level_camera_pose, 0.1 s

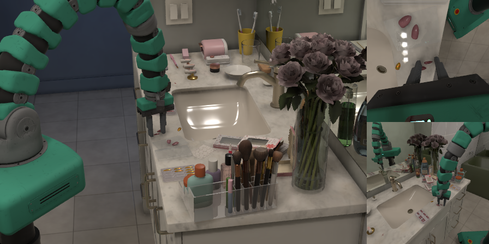R -110 920 1763, 0 100 1, -89 1 -46, 33. Camera 934, -1 45 89, 100 3 0
R472730691500600501411501454033

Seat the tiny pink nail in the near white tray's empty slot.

R472730690500600501411500454033
